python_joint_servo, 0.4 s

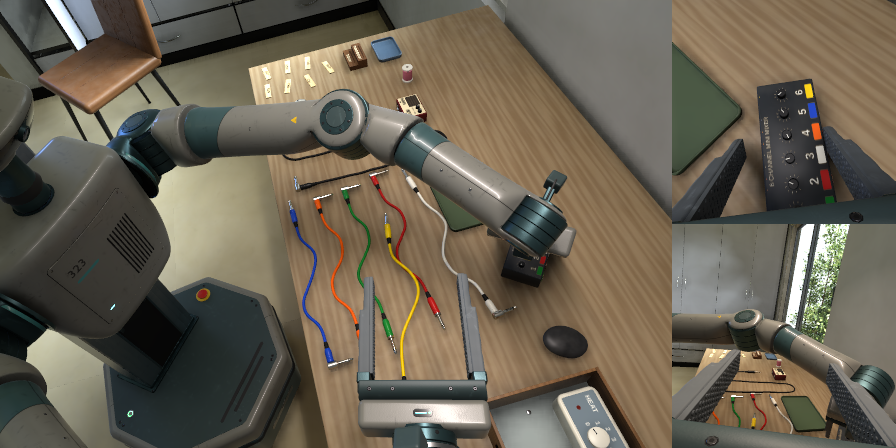R joints 94 20 -75 52 -11 79 -76, 696 32 1079, -34 94 0, 94 34 2, 100. L joints 104 13 -123 40 91 -92 110, 822 347 796, 3 53 -85, 100 -6 0, 90. Torso joints 453. Camera 777 -232 1601, -33 50 -80, 91 38 -14
right.servo_j([1.635, 0.343, -1.312, 0.902, -0.185, 1.377, -1.333])
right.gripper.move(0.100)
left.servo_j([1.808, 0.224, -2.148, 0.706, 1.596, -1.609, 1.918])
left.gripper.move(0.090)
torso.move(0.453)

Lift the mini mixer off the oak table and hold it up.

right.servo_j([1.635, 0.342, -1.311, 0.901, -0.185, 1.378, -1.334])
left.servo_j([1.806, 0.221, -2.147, 0.698, 1.596, -1.611, 1.913])
left.gripper.move(0.060)
